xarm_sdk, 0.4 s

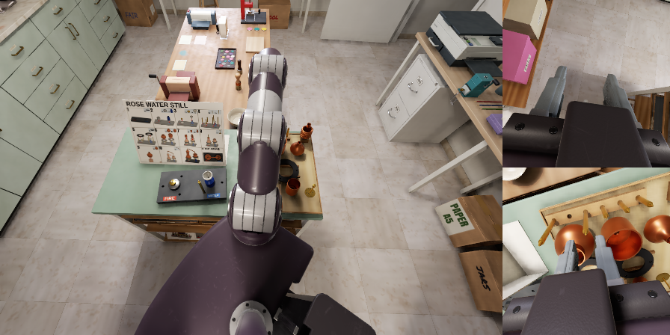R 312 -654 184, 0 0 -100, -88 -48 0, 26. L 354 392 245, 58 40 -71, 58 -82 1, 52. Base. Head -55 60. Camera -21 -57 874, 28 -41 -86, -82 -57 0
right.set_servo_cartesian([312.1, -653.9, 183.9, -179.8, -0.3, -61.4])
right.set_gripper_position(237)
left.set_servo_cartesian([354.4, 392.2, 245.1, 179.4, -44.5, 35.5])
left.set_gripper_position(468)
base.move(0.0, 0.0, 0.0)
head.move(-55.5, 59.8)

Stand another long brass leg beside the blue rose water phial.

right.set_servo_cartesian([312.5, -654.3, 154.5, -179.8, -0.2, -61.4])
base.move(0.0, -0.1, 0.0)
